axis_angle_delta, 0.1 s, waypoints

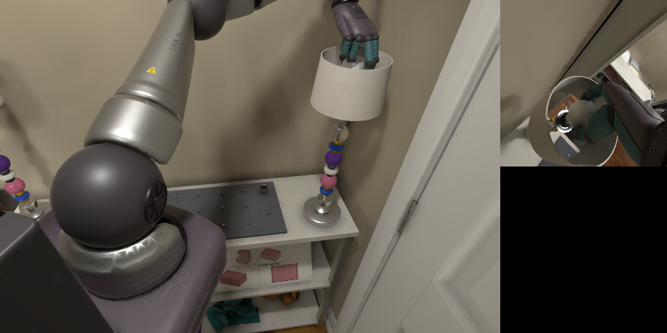R 598 -247 502, 1 0 -100, -76 -64 -1, 50, tips 15 13 124, 24 78 125, 6 78 126, -10 43 56, -22 42 50. Base. Camera -117 -219 765, 74 23 -64, 30 -95 0

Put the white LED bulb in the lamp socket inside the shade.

position: 0.0 -0.1 0.0; rotation: -0.10 0.69 0.72 0.5; gripper: 3.5; thumb: 0.0 0.3 0.0; index: 0.0 -0.1 0.0; middle: 0.0 -0.2 0.0; ring: 0.0 -0.1 0.0; little: 0.1 0.0 0.1
base: -0.1 0.0 0.0
